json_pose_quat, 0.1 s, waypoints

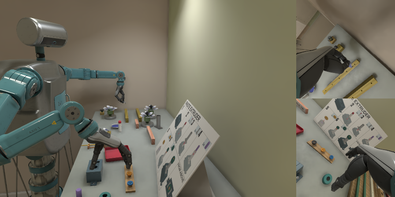R 381 -420 992, 0 0 -100, 100 0 0, 96, tips 15 -12 123, 21 106 124, 4 106 125. L 475 571 976, 57 -3 -82, 82 -4 58, 0, tips 21 -58 117, 20 -68 126, 5 -35 77. Base. Camera 408 -1007 1356, 17 96 -22, 99 -17 1
{"right": {"position": [0.381, -0.420, 0.992], "rotation": [0.000, 0.707, 0.707, 0.000], "gripper": 0.096, "thumb": [0.015, -0.012, 0.123], "index": [0.021, 0.106, 0.124], "middle": [0.004, 0.106, 0.125]}, "left": {"position": [0.475, 0.571, 0.976], "rotation": [0.219, 0.692, 0.656, 0.207], "gripper": 0.000, "thumb": [0.021, -0.058, 0.117], "index": [0.020, -0.068, 0.126], "middle": [0.005, -0.035, 0.077]}, "base": [0.000, 0.000, 0.000]}

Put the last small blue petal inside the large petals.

{"left": {"position": [0.470, 0.567, 0.993], "rotation": [0.229, 0.724, 0.621, 0.195], "thumb": [0.021, -0.062, 0.115], "index": [0.021, -0.065, 0.126], "middle": [0.005, -0.034, 0.077]}}
